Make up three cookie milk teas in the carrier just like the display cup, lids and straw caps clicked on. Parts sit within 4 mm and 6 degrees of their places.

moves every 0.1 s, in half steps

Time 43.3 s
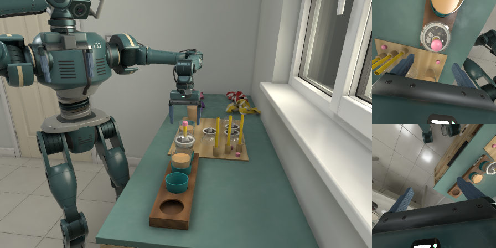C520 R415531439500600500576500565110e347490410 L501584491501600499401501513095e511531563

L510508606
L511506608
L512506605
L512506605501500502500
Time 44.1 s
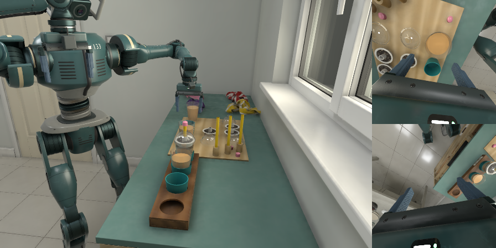C520 R415531439500600500576500564110e347491410 L506587538500600499401501513095e489523608

L512506605
L511506603
L512506605
L512506605
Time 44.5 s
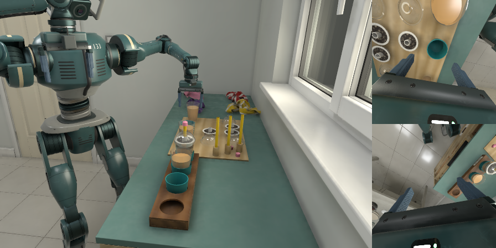C520 R415531439500600500576500565110e347491410 L509589561500600499401501513095e470517621

L513506607e425488531
L512506605
L511506603500502500500
L512506605
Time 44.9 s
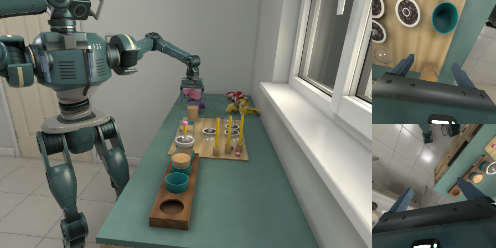C520 R415531439500600500576500565110e347491410 L511590584500600499401500514095e454514627

L511506600e457498510
L510506594e465504507
L508504579
L508502560
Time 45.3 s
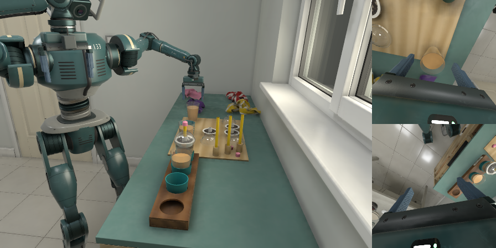C520 R415531439500600500576500565110e347491410 L513591604500600500401500514095e446514629

L506502541
L504502526
L501500513
L500500504
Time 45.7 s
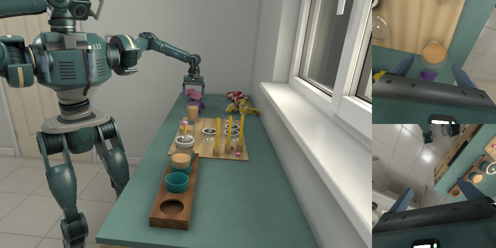C520 R415531439500600500576500565110e347491410 L514591609500600500401500514095e445514629

hold
hold
L500510500
L499520498
L499532498
